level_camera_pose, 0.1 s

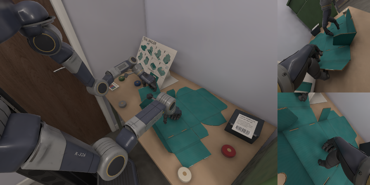R 96 627 452, -15 98 -11, 64 18 75, 40, tips 15 19 125, 21 75 125, 4 74 125, -12 75 122, -28 77 109. L 13 598 674, 18 97 -14, -75 23 62, 29, tips 16 -16 107, 16 -77 108, 6 -44 74, -10 -40 66, -21 -39 60. Base. Camera 649, -8 66 74, 99 12 0
R524657363485598489564518575040t500500500i500500500m500500500r500500500l500500500 L503649419518597486425523562029t500500500i500500500m500500500r500500500l500500500 B500500500

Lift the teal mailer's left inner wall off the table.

R522663361480597485563524574052i501507501m500517503r500501500 L506643413513599491424516563029t501499500i500499500m500500499
